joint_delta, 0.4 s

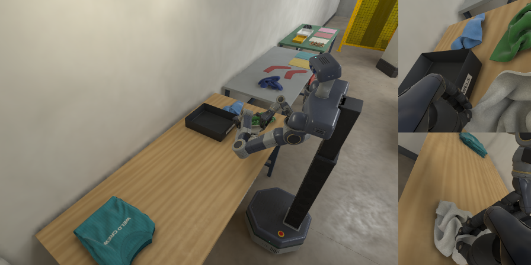R joints 82 -1 -60 122 45 -111 -66, 331 -164 919, 4 8 -100, 42 90 9, 0, tips 18 46 122, 25 56 125, 6 54 124, -10 43 56, -22 42 51. L joints 18 57 -81 90 40 -63 28, 491 -60 915, 1 -1 -100, -74 67 -1, 0, tips 16 -45 122, 21 -57 126, 4 -54 124, -10 -43 56, -22 -42 51. Torso joints 620. Base. Camera -15 1221 1987, 44 -63 -64, -82 -57 0

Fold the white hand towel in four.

R389678468524690566684500t502530482i495480490m499484491r500500500l500500500 L545564555483723519234500t504471483i499520491m501516491r500500500l500500500 B500500500
